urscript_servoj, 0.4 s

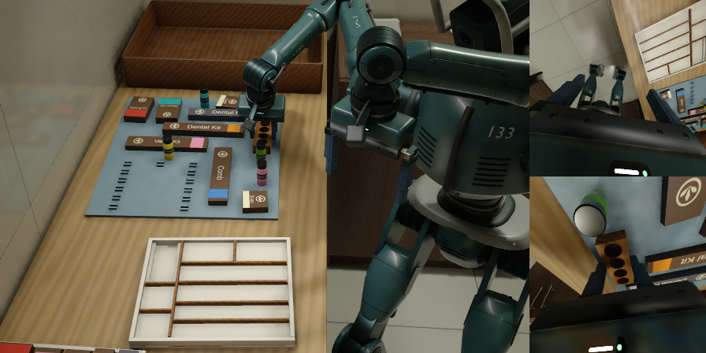R joints 73 142 -92 137 -100 86 -35, 57 -514 42, -25 -15 -96, 53 -85 0, 43. L joints 140 -1 -109 64 -38 98 -120, 414 -44 348, 0 0 -100, 0 -100 0, 110. Torso joints 373. Base. Camera 1110 297 956, -62 -48 -62, -61 80 0
servoj([1.2719, 2.4761, -1.6085, 2.3881, -1.7471, 1.4931, -0.6133]) # right
rq_move(154) # right
servoj([2.4399, -0.0173, -1.9074, 1.1172, -0.6562, 1.7027, -2.0977]) # left
rq_move(0) # left
set_torso([0.373])
set_base([0.000, 0.000, 0.0000])

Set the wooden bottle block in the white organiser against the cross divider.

servoj([1.2587, 2.5184, -1.4496, 2.3874, -1.6272, 1.5821, -0.6662]) # right
rq_move(178) # right
